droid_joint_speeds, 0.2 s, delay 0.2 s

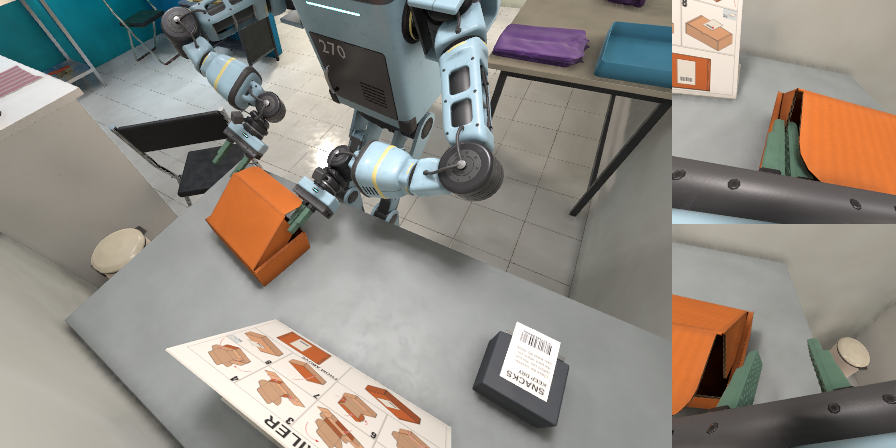R joints 104 24 -122 121 12 -95 92, 499 -122 147, 87 -13 -47, 11 -89 45, 52. L joints 76 42 -102 119 -23 -79 105, 507 160 113, 95 -3 -31, -2 -100 3, 2. Torso joints 469. Base. Camera 699 587 700, -37 -47 -80, -69 72 -11

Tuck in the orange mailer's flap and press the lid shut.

[0.43, -0.25, 0.24, -0.26, 1.13, 0.38, -1.30, 0.52, 0.01, 0.01, 0.00, 0.01, 0.00, 0.00, -0.01, 1.00, -0.003, 0.000, 0.000, 0.00]
